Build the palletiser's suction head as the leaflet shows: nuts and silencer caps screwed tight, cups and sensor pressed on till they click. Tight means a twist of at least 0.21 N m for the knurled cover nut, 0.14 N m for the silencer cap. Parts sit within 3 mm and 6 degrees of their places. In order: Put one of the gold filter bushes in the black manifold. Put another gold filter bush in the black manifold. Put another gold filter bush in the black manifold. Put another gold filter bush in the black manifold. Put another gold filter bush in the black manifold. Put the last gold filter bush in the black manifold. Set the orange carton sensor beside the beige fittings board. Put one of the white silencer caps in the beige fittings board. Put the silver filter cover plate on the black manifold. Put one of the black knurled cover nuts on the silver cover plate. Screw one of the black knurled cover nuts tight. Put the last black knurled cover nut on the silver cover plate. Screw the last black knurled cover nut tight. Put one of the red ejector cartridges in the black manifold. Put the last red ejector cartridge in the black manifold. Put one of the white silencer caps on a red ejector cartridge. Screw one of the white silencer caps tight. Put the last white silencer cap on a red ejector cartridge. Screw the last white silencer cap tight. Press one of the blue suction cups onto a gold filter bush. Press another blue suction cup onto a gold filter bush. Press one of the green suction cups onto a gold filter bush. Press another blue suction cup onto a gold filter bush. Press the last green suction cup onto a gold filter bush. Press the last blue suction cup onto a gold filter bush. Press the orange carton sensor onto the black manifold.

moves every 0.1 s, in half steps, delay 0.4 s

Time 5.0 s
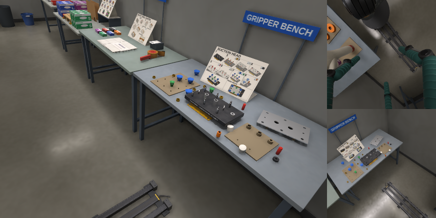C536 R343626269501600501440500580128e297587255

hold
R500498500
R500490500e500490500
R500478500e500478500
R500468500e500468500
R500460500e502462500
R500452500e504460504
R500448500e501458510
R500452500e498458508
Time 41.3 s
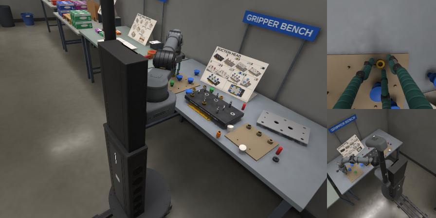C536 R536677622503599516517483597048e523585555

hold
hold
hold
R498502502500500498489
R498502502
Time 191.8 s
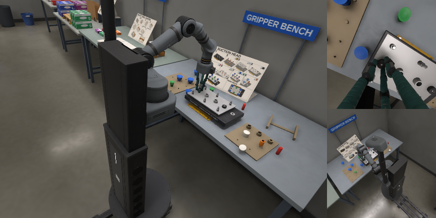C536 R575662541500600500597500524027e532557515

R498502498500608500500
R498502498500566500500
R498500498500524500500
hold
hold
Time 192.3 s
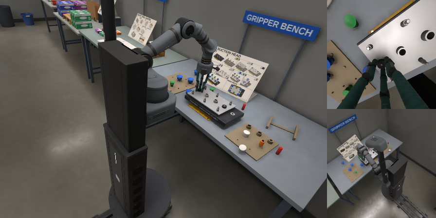C536 R575662541500600500565500424027e531559514

R498500498498498500514
R498500498498490500509
R498500500500448500500
R500500502500406500500
R502500500500388500500
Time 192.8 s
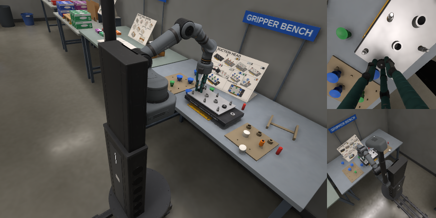C536 R575662541500600500548500412028e531560514

R500500500500384500500e504494502
R500500500500382500500
R500500500500384500500
R500500500500382500500
R500500500500384500500e504496502
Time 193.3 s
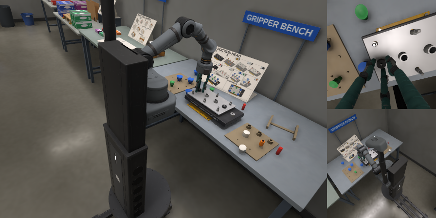C536 R575662540500600499594499465037e531558515

R500500500500384500500
R500500500500384500500
R500500500500382500500
R500500500500384502500e504498500
R500500500500384502500
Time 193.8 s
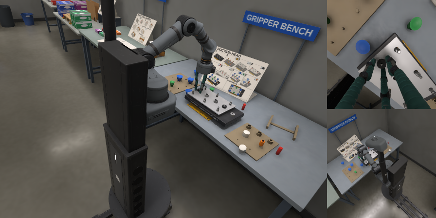C536 R575662540501600500573500568037e532556515

R500500500500384500500
R500500500500384500500
R500500500500382500500
R500500500500382500500
R500498500500384500500e502494500
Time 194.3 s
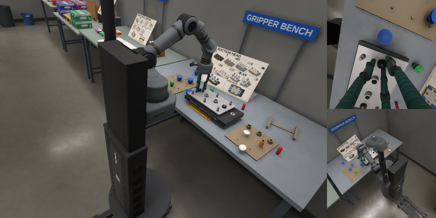C536 R575662540500600500471500596037e534555515

R500500500500384500500
R500500500500384500500
R502500500500384500500
R500500500500384500500
R500500500500384500500e504498502
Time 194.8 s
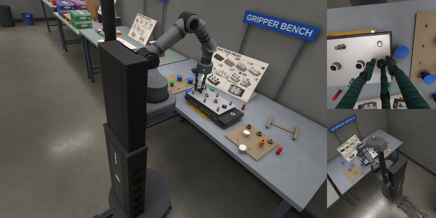C536 R575662540500600500401500515037e535552516

R500500500500384500500
R500500500500384500500
R500500500500392500487
R500500500500432500500
R500500500500486500500
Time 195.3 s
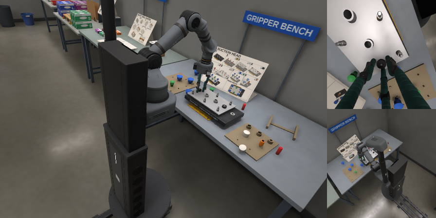C536 R575662540500600500442500418037e537550516

R498500498500548500500
R500500498500596500500e490512497
R500500498498614500500
R500500498498616500493
R500500498500620500504
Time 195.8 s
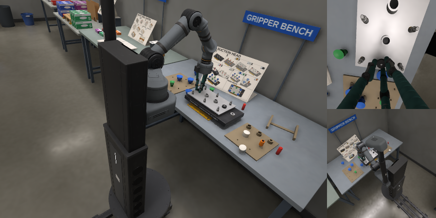C536 R575662541500600500495500400028e539549517

R500500498500618500500
R500500498500616502500
R498500498500618502500
R498500498500620500500e490510497
R498500498500618500500
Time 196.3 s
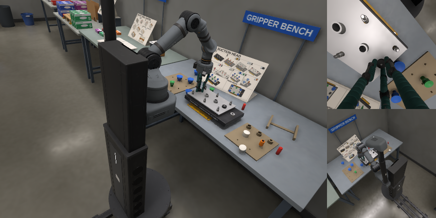C536 R575662541500600500410500457027e537551516

R498500498500616500500
R498500498500618500500
R498500498500618500500e490512497
R498500498500618500500
R498500500500616500500
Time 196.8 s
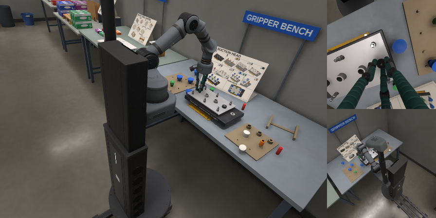C536 R575662541500600500422500562027e535553516

R498500500500616500500
R498500500500616500500
R498500500500616500500
R498500500500616500500
R498502500500618500500
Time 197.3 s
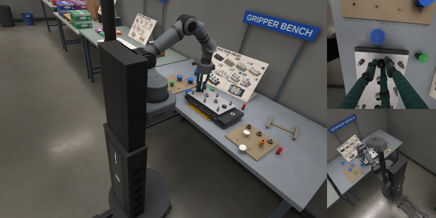C536 R575662540500600500522500598027e534555515

R500502500500618500500e492514496
R500502500500616500500
R500502500500616500500
R500502500500616500500
R500502500500616500500
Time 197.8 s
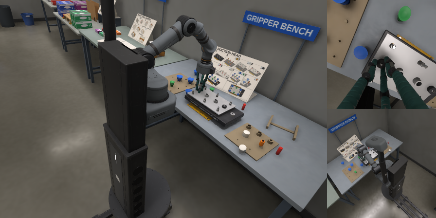C536 R575662540500600500597500523027e533556515

R500502500500608500500
R500502500500568500500
R500502498500524500500
hold
hold
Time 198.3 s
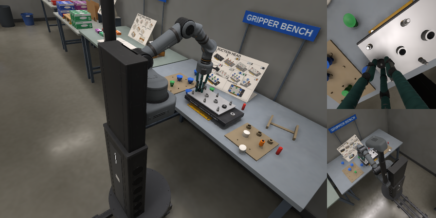C536 R575662540500600500565500424027e532559514

R500502498500498500515
R500502498500490500509
R500500498500448500500e498504500
R502498500500406500500
R500500502500386500500
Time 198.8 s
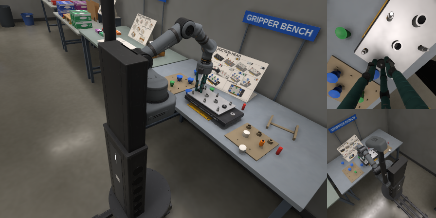C536 R575662540500600500548500412027e531559514

R502500502500382500500
R500500500500384500500
R500500500502384500500e500496498
R500500500502384500500
R500500500500384500500
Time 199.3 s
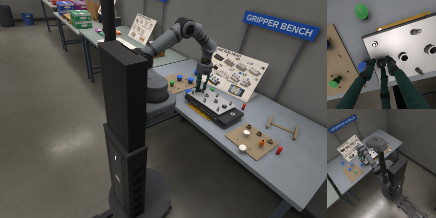C536 R575662540500600499594500465037e532559515

R500500500500382500500
R500500500500384500500
R500500500500382500500
R500498500500384500500e500498500
R500500500500384500500
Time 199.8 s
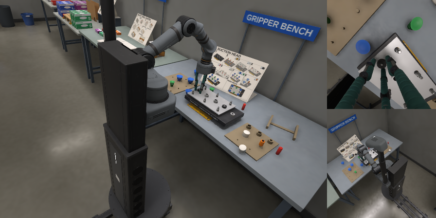C536 R575662540500600500573500568037e533557515

R500500500500384500500
R500500500500384500500
R500500500500384500500
R500500500500382502500
R500500500500382500500
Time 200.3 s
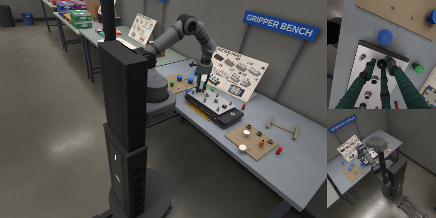C536 R575662540500600500470500595037e534555515

R500500500500384500500e504500502
R500500500500384500500
R500500500500384500500
R500500500500384500500
R500500498500384500500
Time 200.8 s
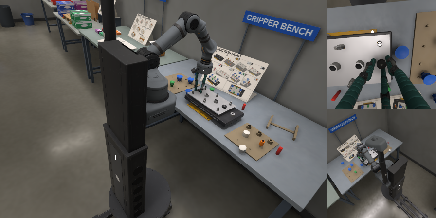C536 R575662540500600500401500515037e536552516

R500500500500384500500
R500500500500384500500e504498502
R500500500500392500487
R500500500500434500500
R502500500500486500500
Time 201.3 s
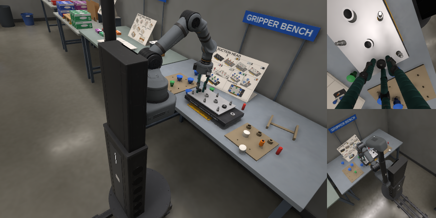C536 R575662540500600500443500418037e537550516

R500500500500548500500
R498500500500596500500
R498500500500614500500
R500500500500616500493
R500500500500618502504e492514496
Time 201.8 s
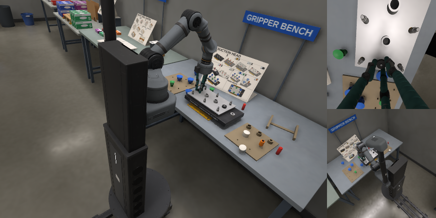C536 R575662540500600500496500400028e539549517

R500500500500616502500
R500500500500616500500
R500500500500618500500
R500500500500618500500
R500500498500616500500
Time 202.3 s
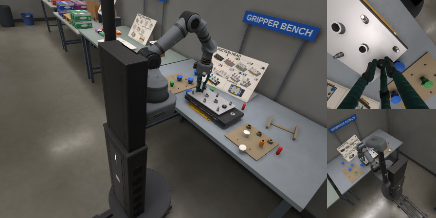C536 R575662540499600500410500457027e537551516

R500500498500616500500e492508496
R500500498500616500500
R500500498500618502500
R500500498500616502500
R500500498500616500500e490512497
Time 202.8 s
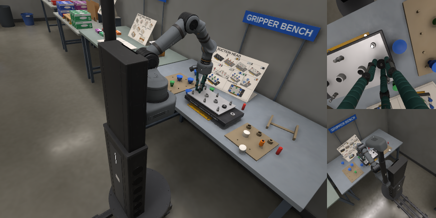C536 R575662541500600500421500562027e535553516

R500500498500616500500
R500500498500618500500
R500500498500616500500
R498500498500616500500
R498500498500616502500e494510496
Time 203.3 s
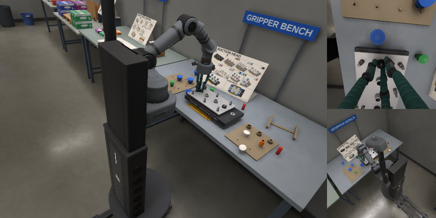C536 R575662541500600500521500598027e533555515

R498500498500616502500
R498500498500618500500
R498500498498618500500
R498500498498616502500
R498500498500616502500e494512498
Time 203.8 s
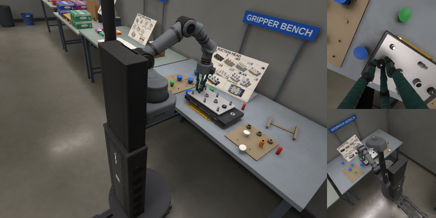C536 R575662541500600500597500525027e532557515

R498500500500608500500
R498500500500566500500
R498500500500522500500
hold
hold
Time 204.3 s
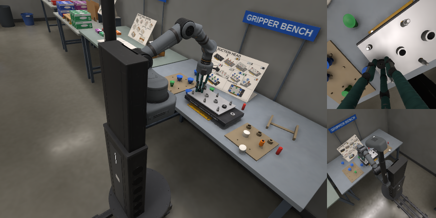C536 R575662540500600500565500424027e531559514

R498500500500500502515
R498500500500492502509
R498500500500450500500
R500500500500406498500
R502500500500388500500
R500500500500386500500
